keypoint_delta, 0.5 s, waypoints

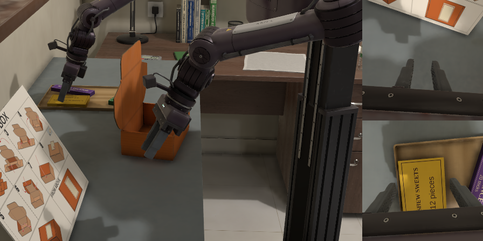R -382 695 1866, -34 94 0, 2 0 100, 93. L -60 579 1197, -49 86 -12, -23 0 97, 30. Base. Camera 739, 1 39 92, 100 -2 0

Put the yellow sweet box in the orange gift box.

R499522500499499501499499501 L501499500500500501500501501 B500500500
